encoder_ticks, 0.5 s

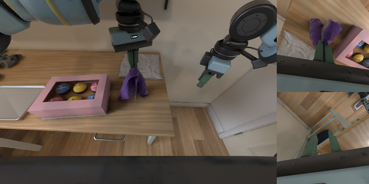R joints 132 54 -89 111 100 -97 -3, 475 -263 125, 1 1 -100, -87 50 -1, 30. L joints 140 15 -88 88 110 -97 96, 484 18 196, 0 -1 -100, -35 94 -1, 2. Torso joints 368. Base. Head 0 52. Camera 203 0 402, 62 0 -79, 0 -100 0
3552,2667,1037,3310,3190,946,2018,30,3643,2214,1045,3051,3299,947,3137,2,368,0,0,2048,2048,2640

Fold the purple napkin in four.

3552,2667,1037,3310,3190,946,2018,30,3637,2203,1030,3064,3297,971,3266,5,368,0,0,2048,2047,2640
